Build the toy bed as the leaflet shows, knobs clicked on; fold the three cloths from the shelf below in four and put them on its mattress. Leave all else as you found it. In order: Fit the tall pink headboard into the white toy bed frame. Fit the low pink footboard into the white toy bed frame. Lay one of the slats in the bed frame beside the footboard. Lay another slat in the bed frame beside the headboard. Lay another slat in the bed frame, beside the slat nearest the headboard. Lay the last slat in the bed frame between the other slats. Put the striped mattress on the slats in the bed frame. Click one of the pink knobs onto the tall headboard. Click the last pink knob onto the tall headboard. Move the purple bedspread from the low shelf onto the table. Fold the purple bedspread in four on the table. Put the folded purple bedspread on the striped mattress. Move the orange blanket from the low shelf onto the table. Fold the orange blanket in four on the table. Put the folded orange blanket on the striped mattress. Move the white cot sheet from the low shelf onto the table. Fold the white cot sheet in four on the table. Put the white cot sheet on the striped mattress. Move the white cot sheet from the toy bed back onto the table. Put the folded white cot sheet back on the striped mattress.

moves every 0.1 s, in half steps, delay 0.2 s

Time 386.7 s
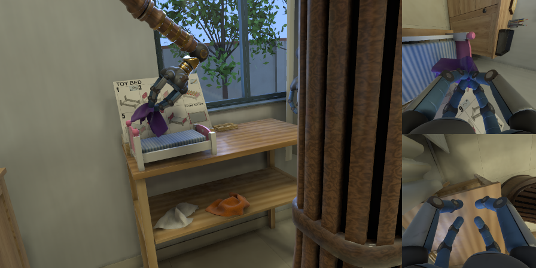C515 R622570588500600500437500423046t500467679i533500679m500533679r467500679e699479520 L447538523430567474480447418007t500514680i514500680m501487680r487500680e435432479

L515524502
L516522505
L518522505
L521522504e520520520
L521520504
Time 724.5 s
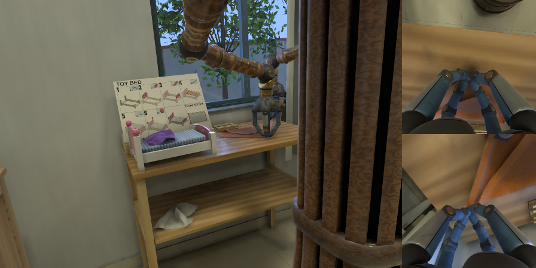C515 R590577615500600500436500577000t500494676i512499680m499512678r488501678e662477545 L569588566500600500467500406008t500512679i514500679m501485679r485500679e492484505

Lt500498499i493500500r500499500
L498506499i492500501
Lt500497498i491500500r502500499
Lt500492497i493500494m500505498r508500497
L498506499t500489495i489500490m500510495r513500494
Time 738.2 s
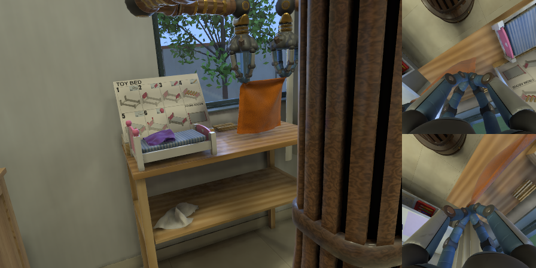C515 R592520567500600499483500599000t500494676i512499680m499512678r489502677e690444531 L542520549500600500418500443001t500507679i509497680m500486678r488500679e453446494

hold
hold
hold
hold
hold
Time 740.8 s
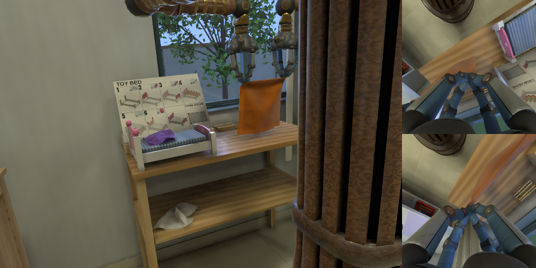C515 R592520567500600499483500599000t500494676i512499680m499512678r489502677e690444531 L542520549500600500418500443001t500507679i509497680m500486678r488500679e453446494

R504520490 L501520491
R504524490 L501524491
R501528498e491512506 L499528497
R496530510 L495530508
R492530521 L490530520
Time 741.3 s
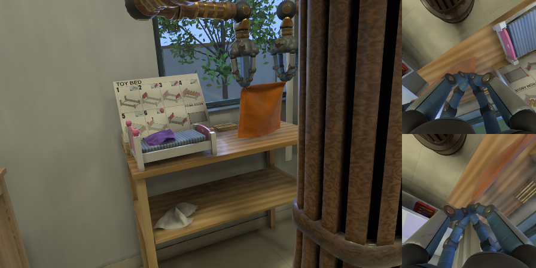C515 R593526566500600499483500599000t500494676i512499680m499512678r489502677e691447531 L542526548500600500418500443001t500507679i509497680m500486678r488500679e452448494

R487528527 L486530529
R486524534 L486526534
R486524534 L487524532e513510509
R487526532 L487524532502500501500
R488524530503500499500e472514518 L487524532
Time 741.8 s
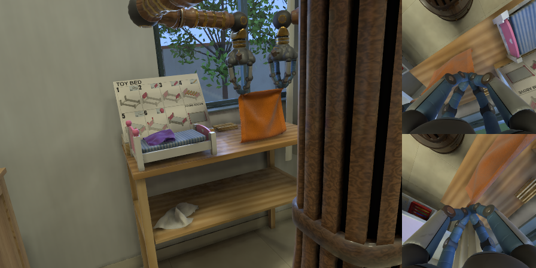C515 R591533573500600499483501599000t500494676i512499680m499512678r489502677e687452534 L540533554500600499418500443001t500507679i509497680m500486678r488500679e454454495

R487524532e472510518 L487526532e510514504
R484524532 L485526531e513522506
R487524532 L486524534e518520509
R487526532 L487526532
R486524534 L487524532
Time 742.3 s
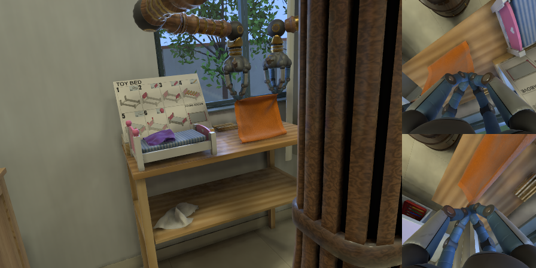C515 R587541583500600499483501599000t500494676i512499680m499512678r489502677e681455538 L536541564500600499418500443001t500507679i509497680m500486678r488500679e457457497

R486522534 L487524532
R487522532 L486524534
R486522534 L484522532
R486522534e463514517 L486524534
R486524534e464512515 L486524534
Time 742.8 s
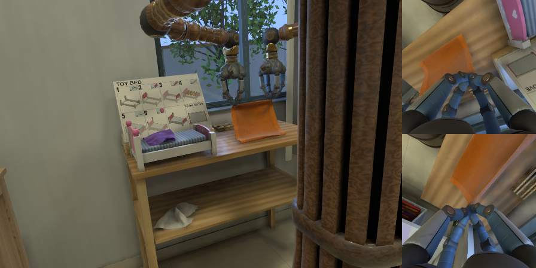C515 R583549593500600499483501599000t500494676i512499680m499512678r489502677e674461542 L532549575500600499418500443001t500507679i509497680m500486678r488500679e462462499

R486524534 L486522534
R486522534 L486522534
R486520534 L486522534
R487520532 L486522534
R487520527 L489520529e534512510
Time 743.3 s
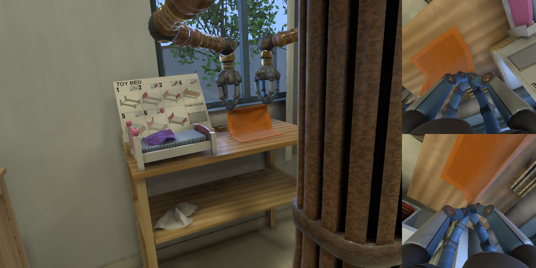C515 R580556604500600499483501599000t500494676i512499680m499512678r489502677e665465545 L528556585500600499418500443001t500507679i509497680m500486678r488500679e468466501

R489516524 L489516521e530508509
R492510516 L493510515
R494506510 L495506508
L495500504
L498498499
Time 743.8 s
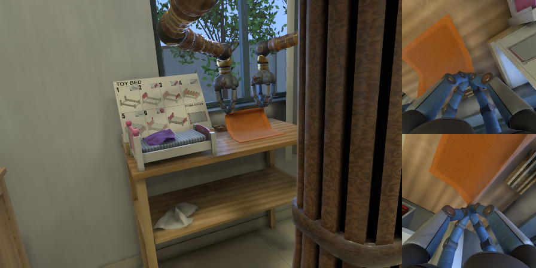C515 R577561611500600499483501599000t500494676i512499680m499512678r489502677e658469548 L526561592500600499418500443001t500507679i509497680m500486678r488500679e474469503

L499498497
hold
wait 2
R501496491 L501496491
R504496486 L502496485
R506494480e506496499 L504494479
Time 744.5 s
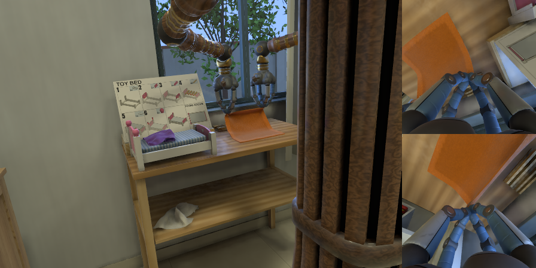C515 R577561612500600500483500599000t500494676i512499680m499512678r489502677e658469548 L526561593500600500418500443001t500507679i509497680m500486678r488500679e475470503

R507494474e508494498 L507494474
R511492469 L509492468
R514492464 L512492463
R513494461 L510496462
R513496461 L510498462e487502494
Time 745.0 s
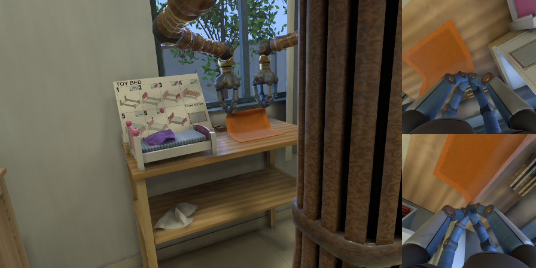C515 R579560606500600500483500599000t500494676i512499680m499512678r489502677e662467546 L527560588500600500418500443001t500507679i509497680m500486678r488500679e470469502

R512502463 L512502463e490500496
R512506463 L511506464e494502498
R512510463 L511510464
R511510464e512506493 L511510464
R509512463e512504493 L509514463
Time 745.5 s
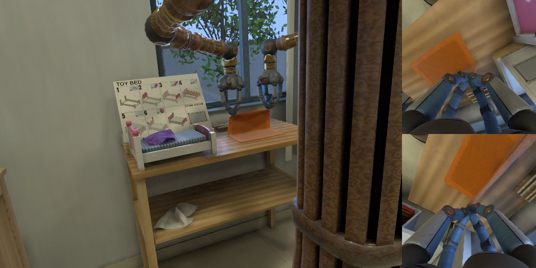C515 R582561597500600500483500599000t500494676i512499680m499512678r489502677e670468543 L531560579500600500418500443001t500507679i509497680m500486678r488500679e465468500

R512514463e512506493 L509516463
R511516464 L511518464
R510516466 L512516467
R512520467 L511518469
R511522469 L509522470
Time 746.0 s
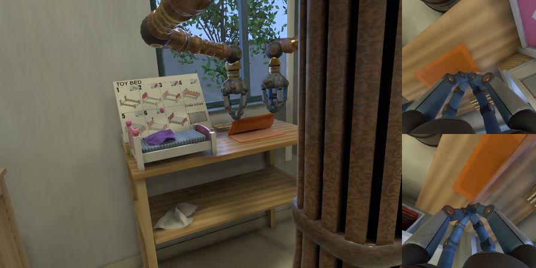C515 R586565587500600500483500599000t500494676i512499680m499512678r489502677e676469540 L534565569500600500418500443001t500507679i509497680m500486678r488500679e461470498

R508524472 L507526471
R507526474 L507528474
R508528472 L507528474
R507530474e503516495 L507528474e504514498
R506530475e503514495 L508528477
